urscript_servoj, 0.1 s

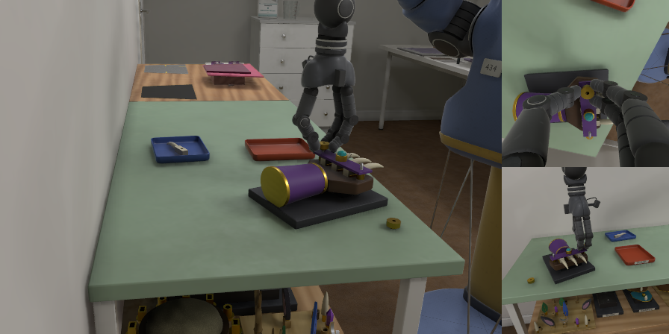R joints 128 18 -123 107 -61 28 3, 721 -24 923, 0 -1 -100, -99 13 0, 13, tips 0 -18 177, 15 17 178, -15 18 178. Torso joints 512. Camera 1366 749 1225, -49 -80 -34, -86 51 3
servoj([2.2344, 0.3116, -2.1448, 1.8656, -1.0696, 0.4968, 0.0534])
rq_move(233)
set_thumb([0.000, -0.018, 0.177])
set_index([0.015, 0.017, 0.178])
set_middle([-0.015, 0.018, 0.178])
set_torso([0.512])

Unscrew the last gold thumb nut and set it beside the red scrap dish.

servoj([2.2703, 0.2866, -2.1998, 1.8656, -1.0057, 0.5308, -0.3653])
rq_move(255)
set_thumb([0.000, -0.007, 0.173])
set_index([0.015, 0.009, 0.175])
set_middle([-0.015, 0.011, 0.175])
set_torso([0.511])
